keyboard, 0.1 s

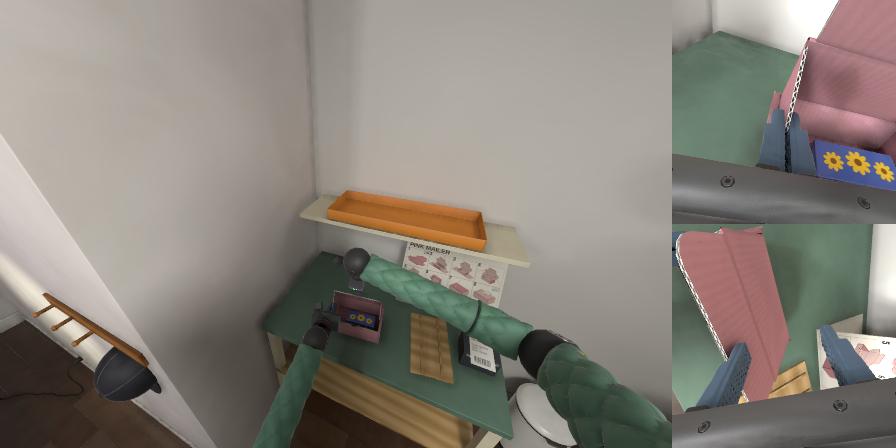R 96 658 661, 14 89 43, 28 -45 85, 68. L -11 798 676, 28 26 92, 96 -2 -29, 2. Base. Camera 909, 0 51 86, 100 0 0

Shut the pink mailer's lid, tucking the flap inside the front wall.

R> a2 f3 s4 L> x2
